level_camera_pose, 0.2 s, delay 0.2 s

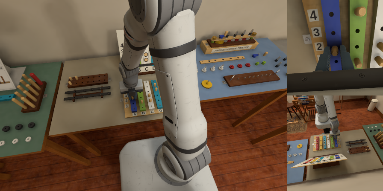R -61 642 417, 0 100 1, 99 0 16, 20. Base. Camera 675, 0 83 55, 100 0 0
R485660354500600501599500516020 B500500500

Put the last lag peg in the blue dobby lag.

R480655356500600501599500516024
